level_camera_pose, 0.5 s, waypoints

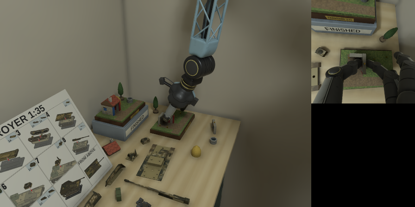R 45 556 945, -36 89 29, 45 -11 88, 7, tips 0 -15 175, 30 95 176, 0 15 177, -30 95 176. Camera 610, -1 47 88, 100 1 0
R511639486464589529545489588007t500500500i500500500m500500500r500500500

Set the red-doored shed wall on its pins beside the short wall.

R511639486464589529545489588015t500494500i500513493m500504500r500513493
